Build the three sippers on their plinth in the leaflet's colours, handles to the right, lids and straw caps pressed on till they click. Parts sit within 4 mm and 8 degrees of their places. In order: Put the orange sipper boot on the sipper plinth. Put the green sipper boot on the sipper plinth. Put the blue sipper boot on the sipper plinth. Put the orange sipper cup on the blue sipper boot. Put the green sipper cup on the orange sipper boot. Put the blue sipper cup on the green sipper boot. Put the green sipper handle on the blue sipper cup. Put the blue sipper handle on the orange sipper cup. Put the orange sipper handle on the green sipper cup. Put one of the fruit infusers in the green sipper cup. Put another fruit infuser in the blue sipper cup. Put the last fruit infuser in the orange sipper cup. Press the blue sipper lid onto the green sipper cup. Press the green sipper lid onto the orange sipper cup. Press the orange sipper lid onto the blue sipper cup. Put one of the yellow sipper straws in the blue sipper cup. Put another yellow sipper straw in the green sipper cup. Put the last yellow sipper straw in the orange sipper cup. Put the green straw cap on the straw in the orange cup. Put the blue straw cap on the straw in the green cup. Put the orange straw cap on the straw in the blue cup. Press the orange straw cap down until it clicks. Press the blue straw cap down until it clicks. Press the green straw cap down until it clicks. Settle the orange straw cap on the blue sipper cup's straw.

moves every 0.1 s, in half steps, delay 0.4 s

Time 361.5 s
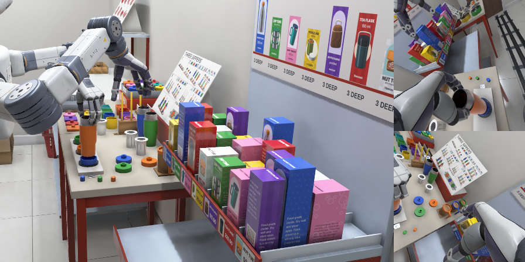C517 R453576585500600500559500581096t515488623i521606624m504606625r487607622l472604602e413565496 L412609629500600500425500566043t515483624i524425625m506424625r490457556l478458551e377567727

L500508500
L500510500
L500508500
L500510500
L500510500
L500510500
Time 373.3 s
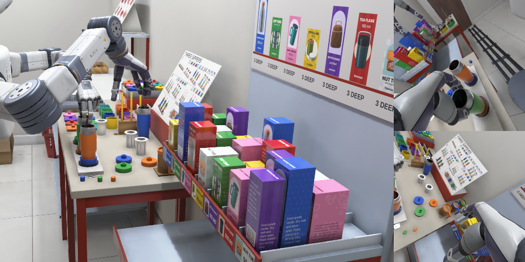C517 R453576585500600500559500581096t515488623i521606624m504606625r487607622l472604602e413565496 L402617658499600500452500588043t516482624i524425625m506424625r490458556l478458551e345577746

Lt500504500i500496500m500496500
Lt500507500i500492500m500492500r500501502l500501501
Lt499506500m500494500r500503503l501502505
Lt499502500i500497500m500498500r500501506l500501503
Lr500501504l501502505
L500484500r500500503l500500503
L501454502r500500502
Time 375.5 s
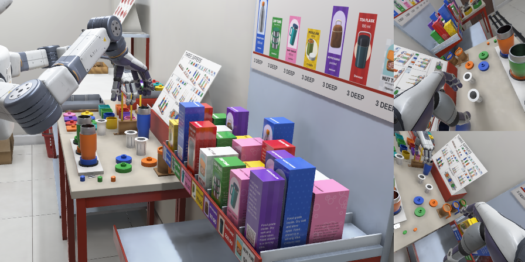C517 R453575585500600500559500581096t515488623i521606624m504606625r487607622l472604602e413565496 L435607700500600500433500574058t515490624i524417625m506417625r490460566l478461560e345575746

L528532537501494497500
L512534516502496499500
hold
hold
L499500498
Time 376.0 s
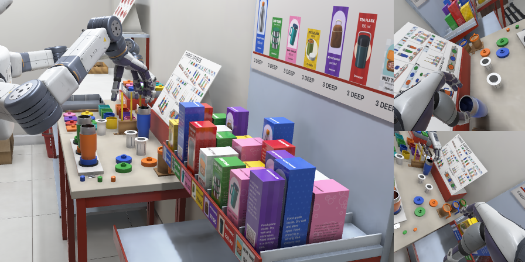C517 R453576585500600500559500581096t515488623i521606624m504606625r487607622l472604602e413565496 L450611719500600500426500567058t515490624i524417625m506417625r490460566l478461560e354576743

hold
L500502500
L500510500
L500520500
L500526500
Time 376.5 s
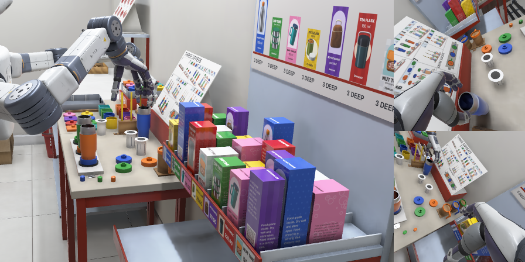C517 R453576585500600500559500581096t515488623i521606624m504606625r487607622l472604602e413565496 L450613719500600500425500566058t515490624i524417625m506417625r490460566l478461560e354577743

L500528500
L500526500
L500522500
L500514500
hold
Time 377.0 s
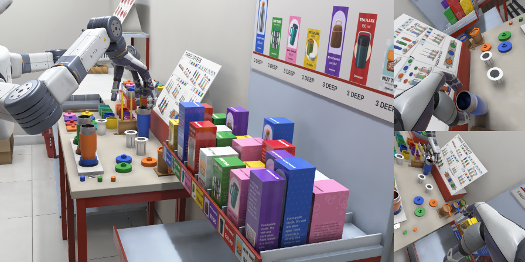C517 R453576585500600500559500581096t515488623i521606624m504606625r487607622l472604602e413565496 L450617719500600500425500566058t515490624i524417625m506417625r490460566l478461560e354578743

hold
hold
Lt500495500i500505500m500505500
hold
Lt500495500i500505500m500505500
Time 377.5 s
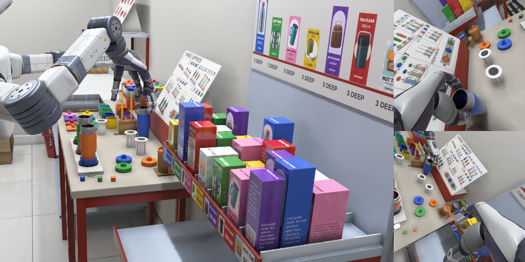C517 R453576585500600500559500581096t515488623i521606624m504606625r487607622l472604602e413565496 L450621719500600500425500566058t515490624i524417625m506417625r490460566l478461560e353580743

Lt500496500i500505500m500505500
Lt500496500i500505500m500505500
Lt500501500i500505500m500499500
Lt501490499i499504500m500504499r500500499l501500499
Lt502478496i499508498m500509497r500500497l501500497
Lt503469492i498512497m500514496
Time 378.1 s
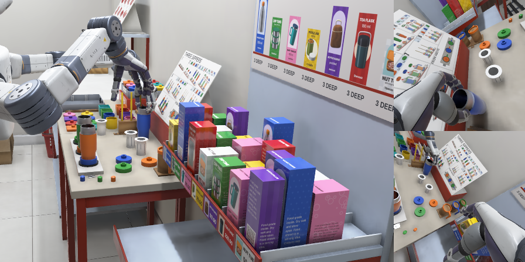C517 R453576585500600500559500581096t515488623i521606624m504606625r487607622l472604602e413565496 L450621719500600500425500566047t515485625i524423625m506423625r490460566l478461560e353580743

Lt502471493i498513497r500500497l501500497
L492488495t502471493i498516497m499515496r500500497l501499497
L480468487500502500500r500500497
L455456474500504500500r500500497l500500498
L429460457500506500500i499515497r500500497l500500498
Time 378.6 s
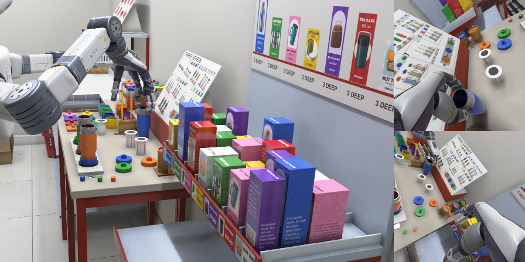C517 R453576585500600500559500581096t515488623i521606624m504606625r487607622l472604602e413565496 L450621719500600500425500566044t515483624i524424625m507424625r490460563l479461557e353580743

L409470448500508500500e426486525
L401476444498508501500e422488523
L401478444498508501500r499499499l500499499e424488519
L402480441498508501500e433490513
L402480441498510501500e429490511
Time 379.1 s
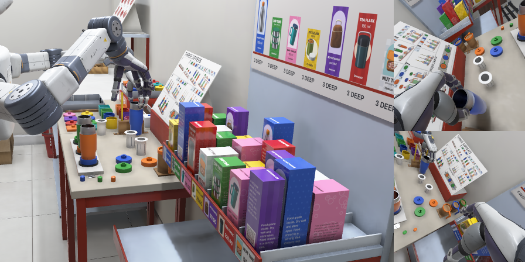C517 R453576585500600500559500581096t515488623i521606624m504606625r487607622l472604602e413565496 L441614713500600501427500568043t515483624i524425625m506425625r491460559l479460553e347578745

L403478443498508501500t501470492r500499499l500499499
L401478444498508501500
L402480445499508503500
L411484447499508503500r500498499
L424492453498506501500
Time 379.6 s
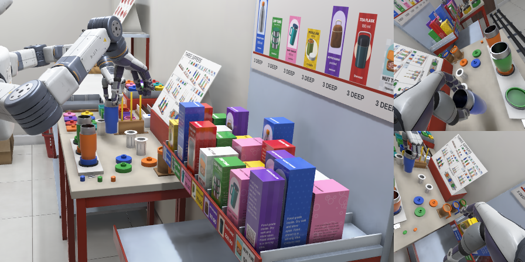C517 R453575585500600500559500581096t515488623i521606624m504606625r487607622l472604602e413565496 L417609699501600500432500574043t515483624i524425625m506425625r490460557l479459552e330575749

L443504465498506501500
L464520480
L483524492
hold
hold
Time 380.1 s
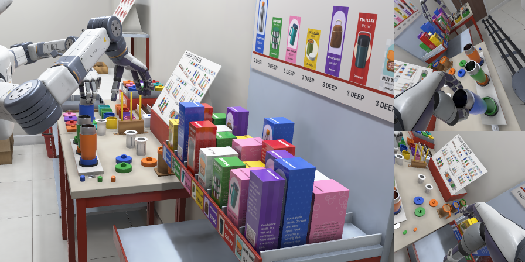C517 R453576585500600500559500581096t515488623i521606624m504606625r487607622l472604602e413565496 L396606687501600500436500577043t514483624i524425625m506425625r490457556l478459551e316574750

hold
hold
L500504500
L501508502
L501510502
L500508500502500499500
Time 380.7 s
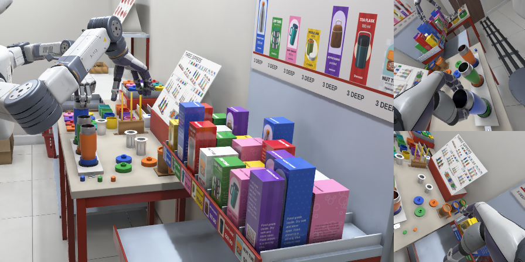C517 R453576585500600500559500581096t515488623i521606624m504606625r487607622l472604602e413565496 L392609685500600500437500578043t514483624i524425625m506425625r490457556l478459551e312574750

L500508500
L500508500
L500508500
L500508500
hold
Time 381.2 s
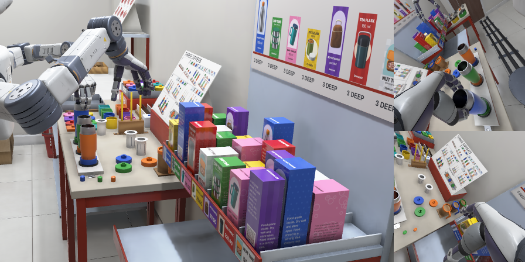C517 R453576585500600500559500581096t515488623i521606624m504606625r487607622l472604602e413565496 L392611685500600500438500578043t514483624i524425625m506425625r490457556l478459551e312575750

hold
hold
L497508499
L497516499
L497520499
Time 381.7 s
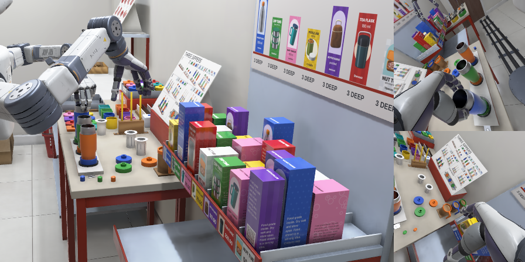C517 R453576585500600500559500581096t515488623i521606624m504606625r487607622l472604602e413565496 L393613686500600500438500578043t514483624i524425625m506425625r490457556l478459551e311575750

L500516500501500497500
L499510498
hold
Lt503471493
hold
hold
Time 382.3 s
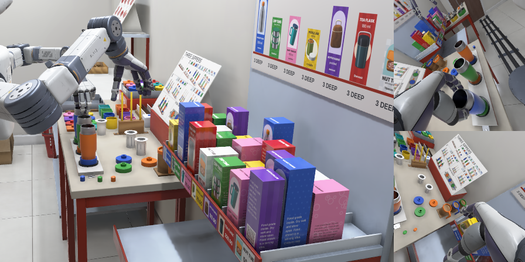C517 R453576585500600500559500581096t515488623i521606624m504606625r487607622l472604602e413565496 L392616685501600501438500578043t514483624i524425625m506425625r490457556l478459551e310576750

hold
Ri501500500r500492501l500498501
Ri502500500m501500500r500462496l502480507
Ri502500500m502500500r502437471l505449498
Rm502500500r502448450l507439471
Rr502475452l505460452
Rr501496474l502487464
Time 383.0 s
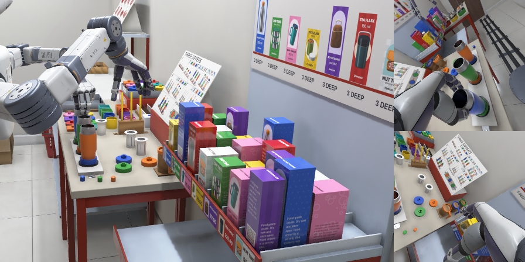C517 R453576585500600500559500581096t515488623i522605624m504606625r487601622l472602603e413565496 L392617685501600501438500578043t514483624i524425625m506425625r490457556l478459551e310576750

Rl500500483
hold
Rr500500499l500501497 Lt502485498i499508499m500507499
Lt500499500i500501500m500501500
Lt500502500i500498500m500498500
